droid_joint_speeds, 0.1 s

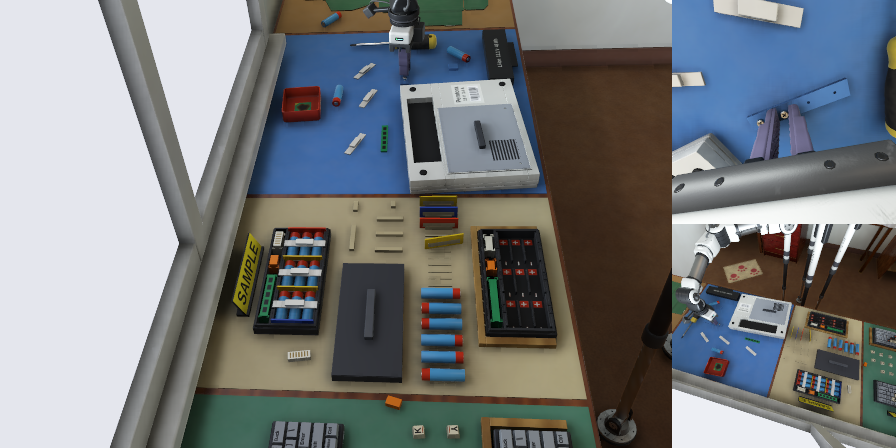R joints 20 87 -98 69 -90 82 -161, 846 159 781, 0 -1 -100, 52 -86 0, 13. Torso joints 598. Base. Camera -135 1232 1679, 56 -46 -69, -69 -72 -8

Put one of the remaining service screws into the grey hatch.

[0.00, 0.00, 0.00, 0.00, 0.00, 0.00, 0.00, 1.00, 0.000, 0.000, 0.000, 0.00]
